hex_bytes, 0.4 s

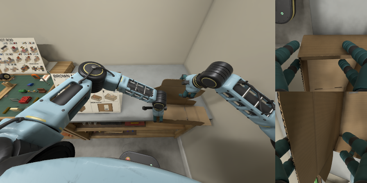R 263 396 340, 3 87 50, -7 50 -86, 70, tips 19 -43 131, 19 43 131, -19 43 131, -19 -43 131. L 131 588 263, 12 99 9, 4 -9 99, 70, tips 19 43 131, 19 -43 131, -19 -43 131, -19 40 131. Base. Camera 1432, 0 79 62, 100 0 0

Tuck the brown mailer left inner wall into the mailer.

7FE8037FE8008008005FB8008008008008008008008008008008008008158098918D290B82A5F68008008008008008008008008008008257F7800800800
